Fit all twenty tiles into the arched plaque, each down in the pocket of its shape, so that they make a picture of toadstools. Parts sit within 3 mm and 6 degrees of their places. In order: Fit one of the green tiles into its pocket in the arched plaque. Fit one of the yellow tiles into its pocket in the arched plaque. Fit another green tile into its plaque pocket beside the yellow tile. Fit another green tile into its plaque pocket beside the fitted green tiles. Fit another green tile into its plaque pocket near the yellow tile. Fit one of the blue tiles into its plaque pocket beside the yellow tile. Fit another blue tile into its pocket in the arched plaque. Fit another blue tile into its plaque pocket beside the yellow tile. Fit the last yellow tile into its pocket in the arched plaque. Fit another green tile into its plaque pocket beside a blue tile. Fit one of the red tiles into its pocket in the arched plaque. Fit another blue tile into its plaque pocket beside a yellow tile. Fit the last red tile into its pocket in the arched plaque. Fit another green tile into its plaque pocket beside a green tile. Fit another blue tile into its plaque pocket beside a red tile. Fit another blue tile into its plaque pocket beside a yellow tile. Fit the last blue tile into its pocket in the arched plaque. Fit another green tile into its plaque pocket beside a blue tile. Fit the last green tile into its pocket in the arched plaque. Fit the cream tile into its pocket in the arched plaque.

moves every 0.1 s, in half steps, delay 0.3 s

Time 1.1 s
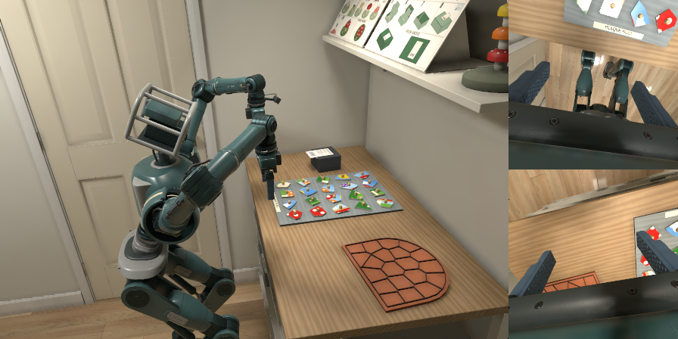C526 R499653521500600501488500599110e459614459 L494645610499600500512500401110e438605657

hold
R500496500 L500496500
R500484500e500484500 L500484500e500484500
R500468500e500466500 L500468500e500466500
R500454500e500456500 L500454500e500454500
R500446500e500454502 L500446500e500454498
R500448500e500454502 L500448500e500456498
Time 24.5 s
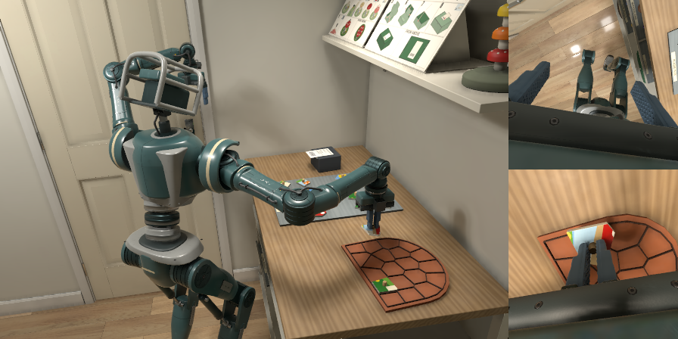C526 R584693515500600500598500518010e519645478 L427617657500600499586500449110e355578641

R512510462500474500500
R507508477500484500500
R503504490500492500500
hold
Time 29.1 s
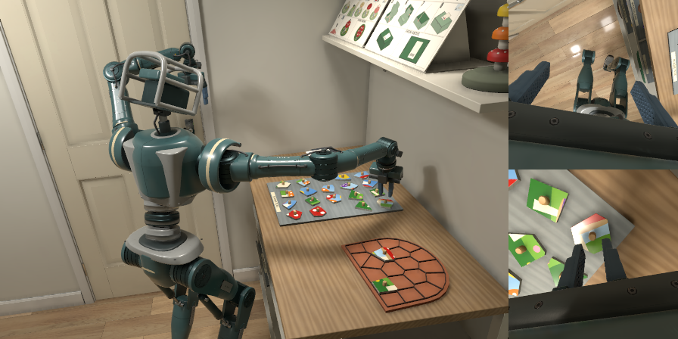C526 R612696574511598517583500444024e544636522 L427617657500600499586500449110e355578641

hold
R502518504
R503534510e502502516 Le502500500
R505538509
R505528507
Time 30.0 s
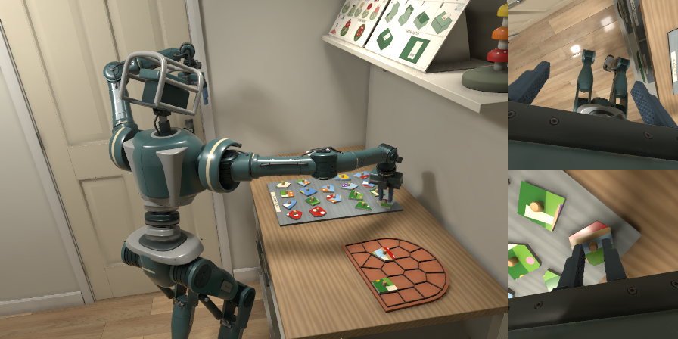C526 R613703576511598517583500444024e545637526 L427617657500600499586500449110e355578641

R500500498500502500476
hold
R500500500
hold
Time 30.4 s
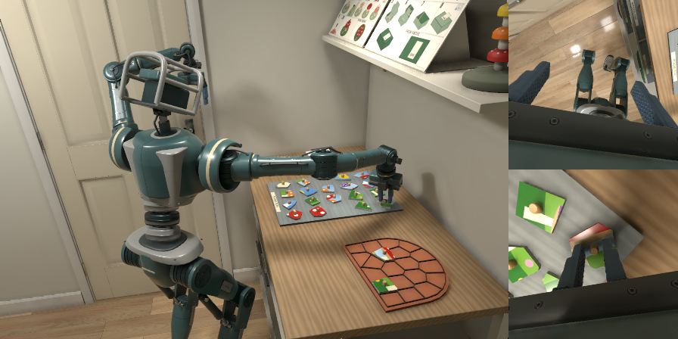C526 R613704576511598517583500444024e545638527 L427617657500600499586500449110e355578641

hold
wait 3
R500488498
R499474492500502500500
R495458470500508500500
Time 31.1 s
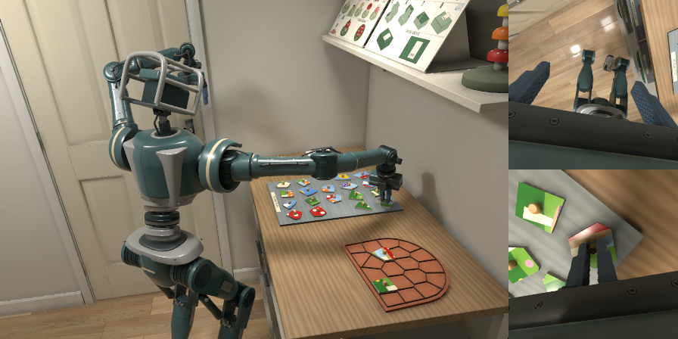C526 R613704576512598517582500443011e545638527 L427617657500600499586500449110e355578641

R488452449500516500500
R481458424500522500500
R475470408500524500500
R474480398500526500500
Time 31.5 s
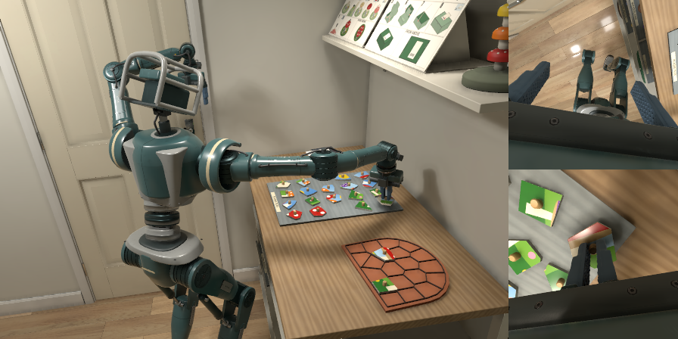C526 R613698572512598516580500440011e544636523 L427617657500600499586500449110e355578641

R476486398500526500500
R476494396500526500500
R474496396500526500500
R474498396500526500500e452526433
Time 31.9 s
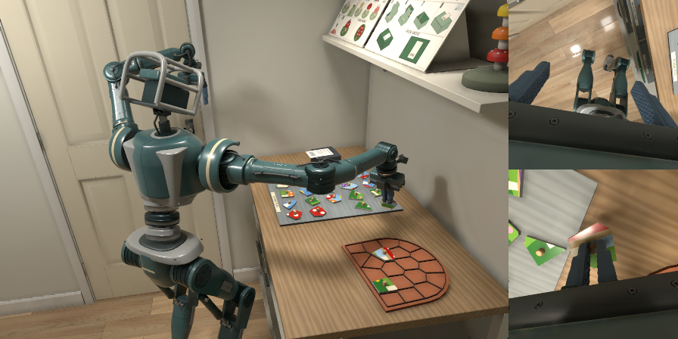C526 R608692553516598514568500427011e539637504 L427617657500600499586500449110e355578641

R474500396500526502500e453526441
R474504396500526502500e452528447
R476504396500526500500
R476506396500526500500
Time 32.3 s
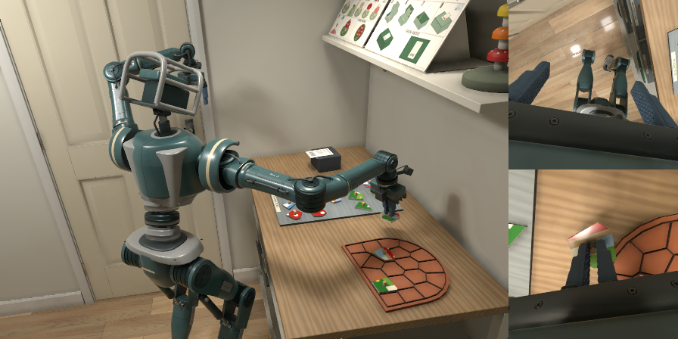C526 R602692531518598511553500415011e529642488 L427617657500600499586500449110e355578641

R474506396498526500500
R474508396498526500500e454516465
R474510398500526500500e454518469
R477512408500526500500e459514475
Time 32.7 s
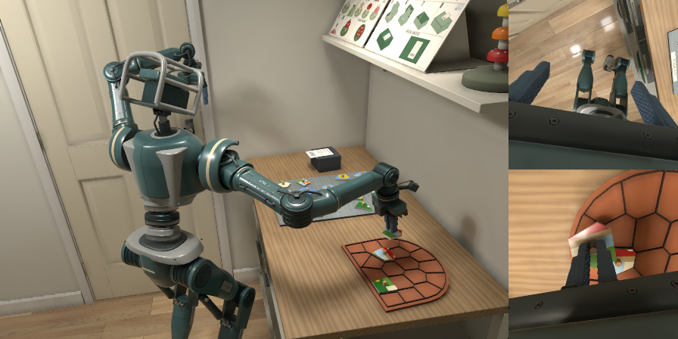C526 R597693509520598508536500407011e519646478 L427617657500600499586500449110e355578641

R481514422500524500500
R488512445500516500500
R492510467500510500500
R496506486
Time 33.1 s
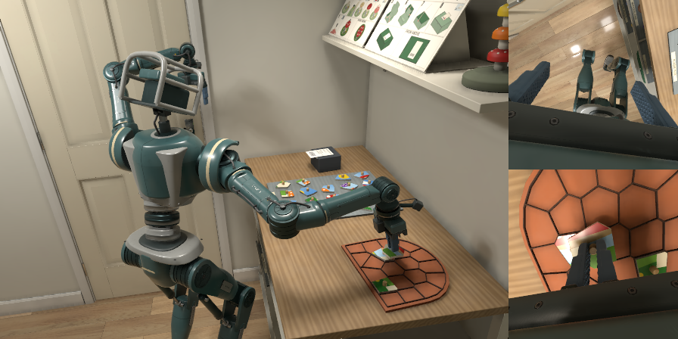C526 R592695488521598504517500402011e509649471 L427617657500600499586500449110e355578641

R498502496498502500500
R500500500
hold
R500502500
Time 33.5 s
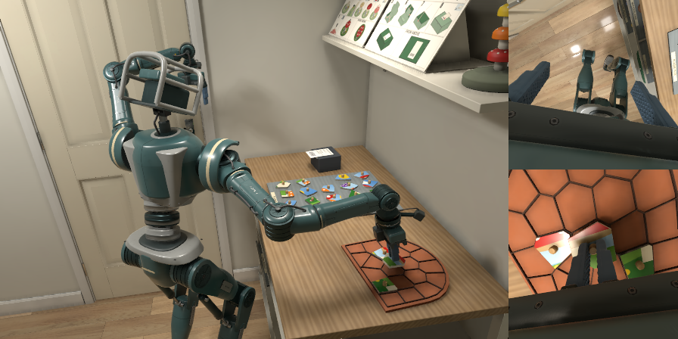C526 R591697482521598503511500401011e505650469 L427617657500600499586500449110e355578641

R500518502
R500532504
R500534504
R500526502
R500520500e498514502
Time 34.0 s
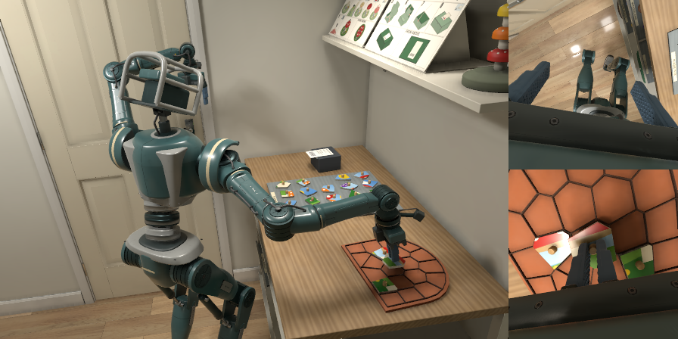C526 R591698482521598502511500401011e505650469 L427617657500600499586500449110e355578641

R500514500e498514502
R500508500e498506500
hold
hold
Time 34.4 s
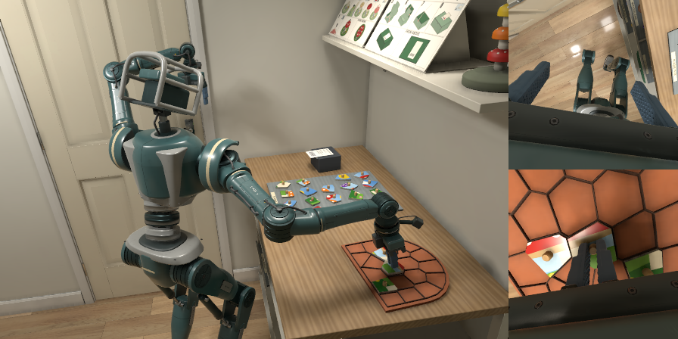C526 R591704483521598502511500401011e505651469 L427617657500600499586500449110e355578641

hold
R500502500500498500514
R500500500
hold
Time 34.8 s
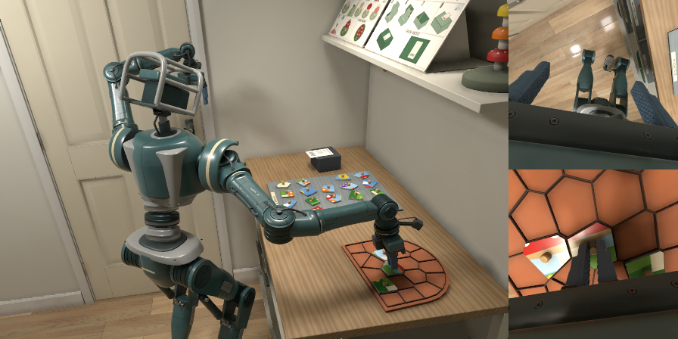C526 R591705483521598502510500401011e505652469 L427617657500600499586500449110e355578641

hold
hold
hold
hold
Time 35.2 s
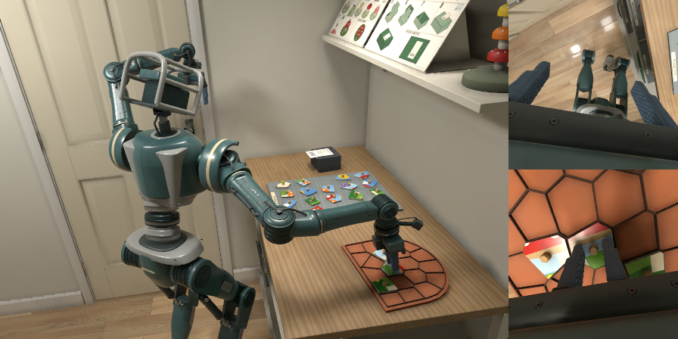C526 R591705483521598502511500401025e505652469 L427617657500600499586500449110e355578641

R500486502
R499472508
R499456530500500502500
R498450553500500504500
R499454581501498506500
R499466597499498506500e539490524
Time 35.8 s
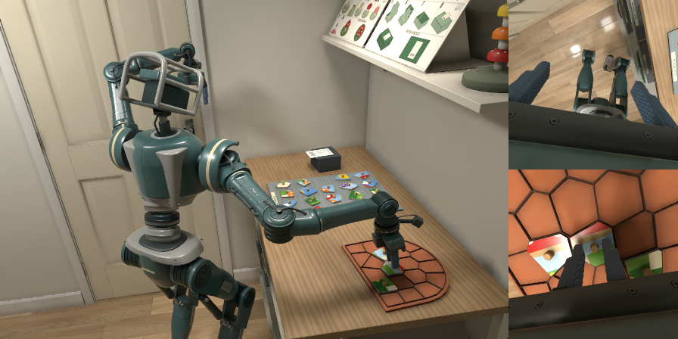C526 R591702483521598502511500401025e505651469 L427617657500600499586500449110e355578641

R498476607499498506500e544494529
R499484609499498506500
R499492611501498506500
R499494611501496506500
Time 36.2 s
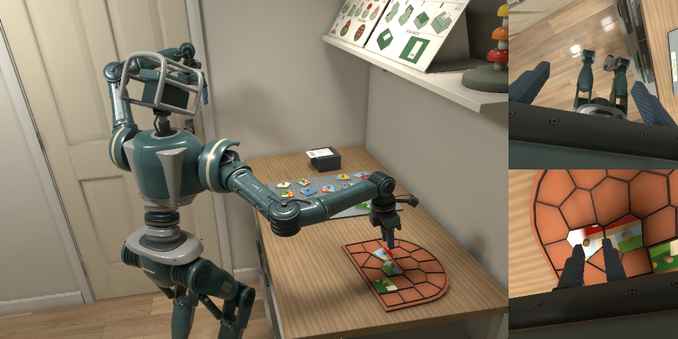C526 R590693498517598502512500401025e511648472 L427617657500600499586500449110e355578641

R497498611
R497500611498498504500
R497502611499498506500
R499502609499498506500
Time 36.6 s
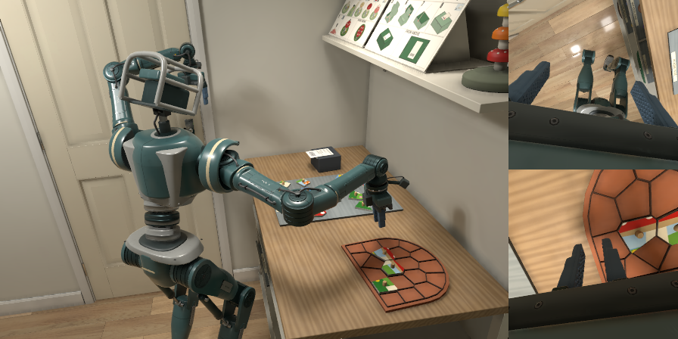C526 R590690521513599502514500401025e521644479 L427617657500600499586500449110e355578641

R499504609501498506500
R499504609501498506500
R499506611501496506500
R499506611500496504500
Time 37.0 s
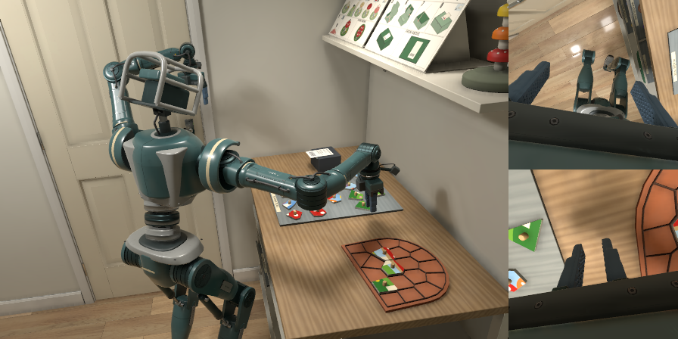C526 R589690542510600501515499401025e531640491 L427617657500600499586500449110e355578641

R499508609498498504500e531480593
R498510607498498504500e527482595
R499512597500498504500e521488590
R497516581501498506500e513494581
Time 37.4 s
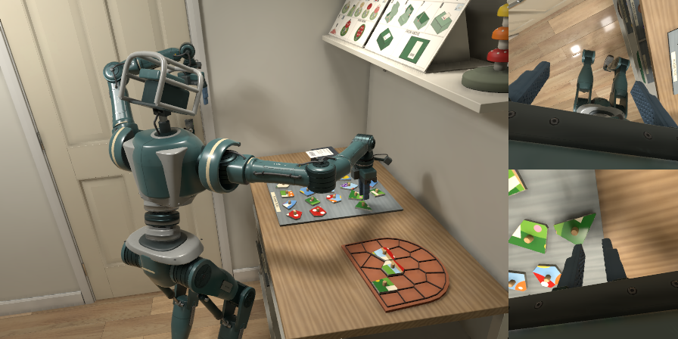C526 R589692568505600501518500402025e540636508 L427617657500600499586500449110e355578641

R499514559500498504500
R500510536
R500506514
R500502504
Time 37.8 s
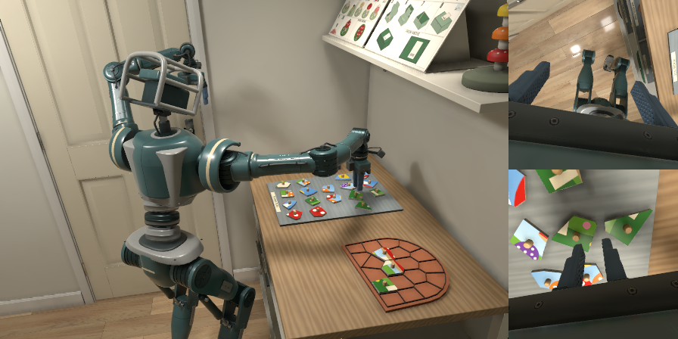C526 R588694588501600500519500402025e545634527 L427617657500600499586500449110e355578641

hold
R500500500
R500504500
R500520500
